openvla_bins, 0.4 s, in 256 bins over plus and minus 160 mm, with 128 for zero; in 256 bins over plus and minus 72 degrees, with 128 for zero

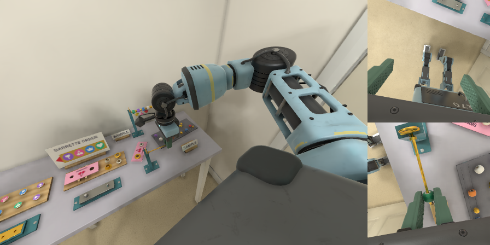R -65 84 503, -2 77 64, -50 -56 66, 17. L -262 79 78, 0 76 65, 80 -39 45, 110. Base. Head -37 40. Camera 1351, 0 -76 -65

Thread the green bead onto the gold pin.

128 128 128 128 128 128 111 128 128 128 128 128 128 255 128 128 128 128 128
